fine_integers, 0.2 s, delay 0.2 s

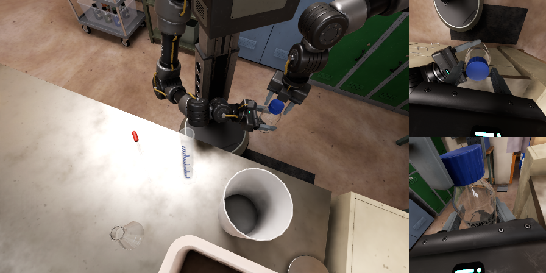R 390 -37 87, 36 89 -28, 93 -38 0, 68. L 388 -47 176, 0 0 -100, 81 59 0, 60. Camera 662 -470 753, -40 23 -89, 39 92 6
39000,-3687,8677,-17280,-11612,-12984,6783,38828,-4667,17615,14275,27969,-66,5974

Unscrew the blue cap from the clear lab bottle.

38976,-3671,8729,-17278,-11617,-12990,5814,38737,-4724,17587,25086,18756,-21,5974
